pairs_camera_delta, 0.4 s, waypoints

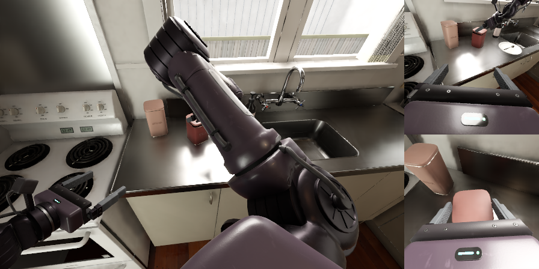R -20 -87 799, -44 6 90, 82 -37 43, 95. L -264 132 446, 37 -27 89, 91 27 -30, 110. Camera 602, 0 -75 -66

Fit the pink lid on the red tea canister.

R: position x=+0 y=+15 z=+12 rotation rx=-0.1 ry=+0.4 rz=+0.2 grip=-24 | L: position x=+0 y=+0 z=+0 rotation rx=+0.4 ry=+0.3 rz=-0.3 grip=+1
